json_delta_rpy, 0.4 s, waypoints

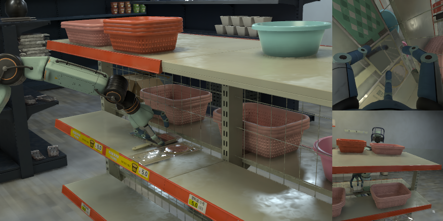R 294 -620 37, 46 -45 -77, -34 -89 32, 82, tips 0 -50 147, 40 22 147, -43 28 147. Camera -1201 -925 534, 95 17 -26, 17 -98 -4

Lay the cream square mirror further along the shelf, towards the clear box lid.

{"arm": {"position": {"x": -0.3, "y": -1.0, "z": 14.4}, "rotation": {"roll": 0.0, "pitch": 0.5, "yaw": -0.3}, "grip": 0.44, "thumb": {"thumb_x": 0.0, "thumb_y": 0.3, "thumb_z": -0.5}, "index": {"index_x": -6.3, "index_y": -3.6, "index_z": -1.0}, "middle": {"middle_x": 8.0, "middle_y": -8.0, "middle_z": -1.0}}}
